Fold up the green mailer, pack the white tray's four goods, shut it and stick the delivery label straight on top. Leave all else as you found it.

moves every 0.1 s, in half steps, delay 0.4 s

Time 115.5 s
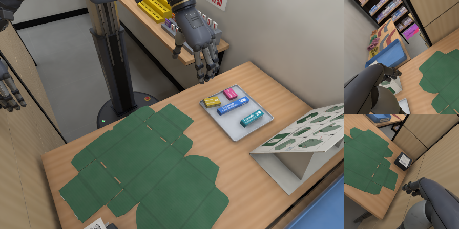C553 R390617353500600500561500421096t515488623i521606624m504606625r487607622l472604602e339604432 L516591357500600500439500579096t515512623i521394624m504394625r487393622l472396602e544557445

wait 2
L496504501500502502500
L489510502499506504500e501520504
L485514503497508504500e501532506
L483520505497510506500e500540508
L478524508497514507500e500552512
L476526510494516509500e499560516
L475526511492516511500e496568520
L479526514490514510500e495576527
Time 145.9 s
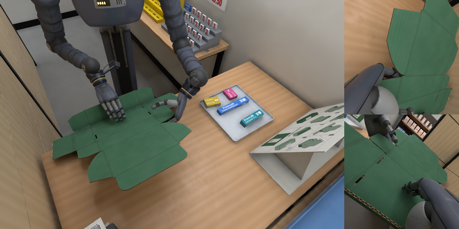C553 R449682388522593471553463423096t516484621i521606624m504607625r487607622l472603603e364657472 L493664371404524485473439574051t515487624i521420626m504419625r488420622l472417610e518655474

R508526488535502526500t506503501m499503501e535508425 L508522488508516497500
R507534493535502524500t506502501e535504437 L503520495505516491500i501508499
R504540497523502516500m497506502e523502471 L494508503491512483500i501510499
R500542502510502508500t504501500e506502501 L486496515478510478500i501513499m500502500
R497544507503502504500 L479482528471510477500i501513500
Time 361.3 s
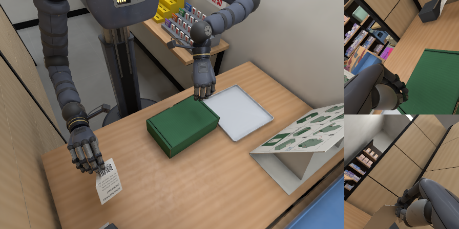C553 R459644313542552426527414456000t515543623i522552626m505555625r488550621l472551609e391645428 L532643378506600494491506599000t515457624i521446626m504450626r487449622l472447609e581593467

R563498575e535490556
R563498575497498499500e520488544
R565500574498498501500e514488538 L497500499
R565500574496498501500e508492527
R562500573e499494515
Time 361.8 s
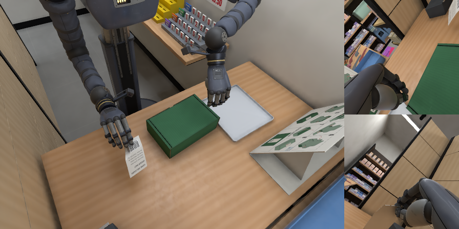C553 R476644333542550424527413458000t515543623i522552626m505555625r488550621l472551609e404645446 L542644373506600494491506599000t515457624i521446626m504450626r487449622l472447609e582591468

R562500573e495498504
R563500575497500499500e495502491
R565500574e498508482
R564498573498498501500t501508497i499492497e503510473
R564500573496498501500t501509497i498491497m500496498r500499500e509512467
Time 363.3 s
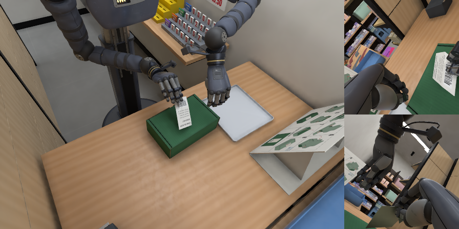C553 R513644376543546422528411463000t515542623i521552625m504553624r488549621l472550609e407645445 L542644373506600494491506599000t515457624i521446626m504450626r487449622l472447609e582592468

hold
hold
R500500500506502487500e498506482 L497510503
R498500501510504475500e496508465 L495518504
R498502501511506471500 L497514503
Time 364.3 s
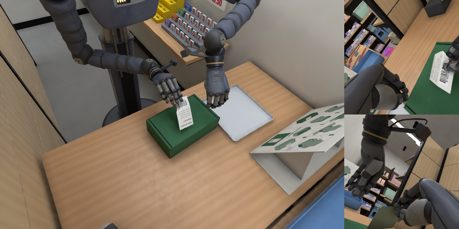C553 R513644376550542424508411455000t516543624i522552626m504553623r488549621l472550609e407646439 L542647374506600494491506599000t515457624i521446626m504450626r487449622l472447609e581593469

R498500501507504485500
R501500502502502495500
hold
R500500500
R499502498t501507497i498491496m500499499 L497504499
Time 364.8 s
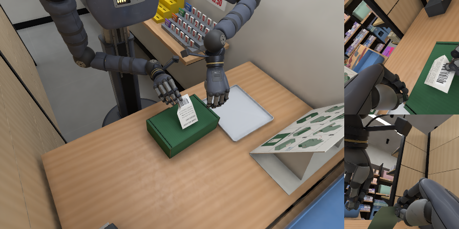C553 R513644376555537426485416447000t516543624i522552626m504553623r488549621l472550609e409647436 L542647374506600494491506599000t515457624i521446626m504450626r487449622l472447609e581593469

R497516499500498500500 L490524495
R497530497501496497500 L483542493e489520487
R497536497 L488532496e493512492
R497534499502498499500
R497534503
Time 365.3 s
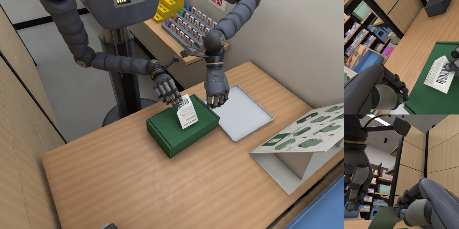C553 R513646376556537426485417447000t515543624i520552625m504553623r488549621l472550609e410647436 L541649373506600494491507599000t515457624i521446626m504450626r487449622l472447609e581594468

R496532506
R498520505 L500500500
hold
hold
hold
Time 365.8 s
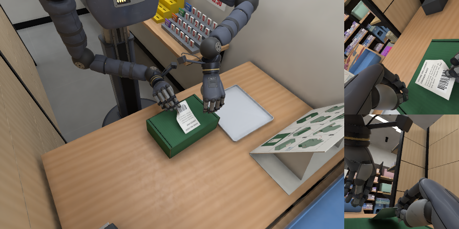C553 R512656377558537427485418446000t515542623i520552625m504553623r488549621l472550609e409647434 L540653373506600494491506599000t515457624i521446626m504450626r487449622l472447609e580596467

L471504483
L445512465
R497502499 L441518460
L449520465
L460524476
Ri500492497m501499501 L469528486e480516475
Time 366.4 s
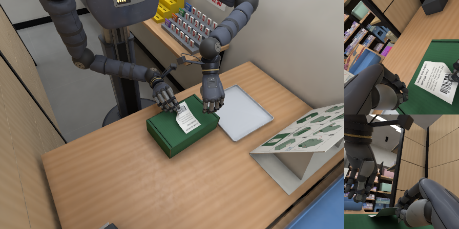C553 R512656377557537427485418446000t515542623i520552625m504553623r488549621l472550609e409647434 L537654371506600494491507599000t515457624i521446626m504450626r487449622l472447609e578597465

L482528492
L492524496
L497520499t500494498i500504499
Rt501506498i499493497 L501518502t501490496i499506498m500503498
Rt500502499i500498499 L503518501t501489496
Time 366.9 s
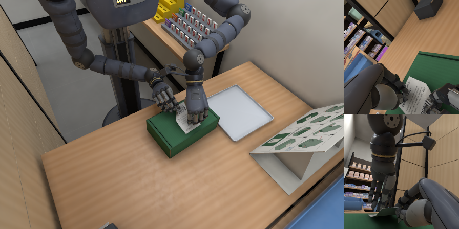C553 R512657377557537427485418445000t515542623i520552625m504553624r488549621l472550609e409647434 L525660363506600494491506599000t515457624i521446626m504450626r487449622l472447609e571604453

Rt500499500i500501500m500501500r500501500l500501500
Rt500498500i500502500m500503500r500503500l500503500
R502500499t500497500i500503500m500504500r500504500l500504500
Rt500496500i500504500m500505500r500505500l500505500
Rt500489500i500511500m500510500r500509500l500511500
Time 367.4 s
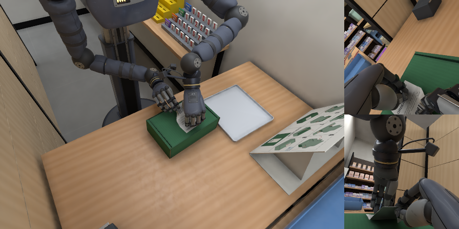C553 R512657377557537427485418446000t515542624i521552625m505553624r488549621l472550609e409647434 L523662362506600493491507599000t514455624i521446626m504450625r487449622l472447609e569605452

Rt501487501m500507501r500508500l500510500
Rt502487501r500509501
Rt503490501l500506500
Rt503493500l500504500
L503518503
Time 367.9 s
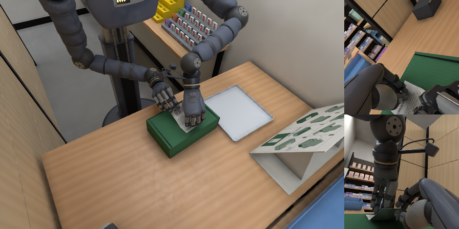C553 R511656377557537427484418446012t513535623i521561625m505562624r488558621l472560609e409647434 L523662362506600493491507599000t514455624i521446626m504450625r487449622l472447609e569605452

Rt503498500
Rt503500501
Rt503501501
Rt503502501
Rt502502500
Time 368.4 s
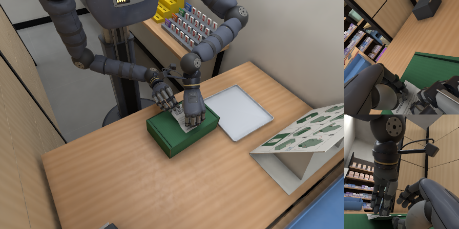C553 R511656377557537427485417446026t514523624i521565625m504564625r488565622l472567609e409647434 L523662362506600493491508599000t514455624i521447625m504450625r487449622l472447609e569605452

Rt502502500
hold
Rt501501500
Rt500501500
hold
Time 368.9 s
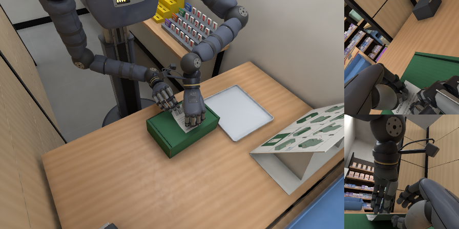C553 R512656377558537427485418446023t516526625i521565625m504564625r488565622l472567609e409647434 L523662362506600493491508599000t514455624i521447625m504450625r487449622l472447609e569605452

hold
R502502495t499501500
hold
hold
hold
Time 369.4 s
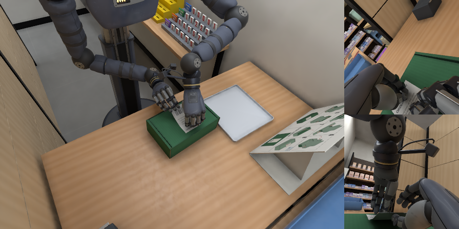C553 R512656377558537427485418446021t516528624i521565625m504564625r488565622l472567609e409647434 L523662362506600493491508599000t514455624i521447625m504449625r487449622l472447609e569605452

R499502498t498500500
R497502503
R496502506
R495502504e494500496
R496502506
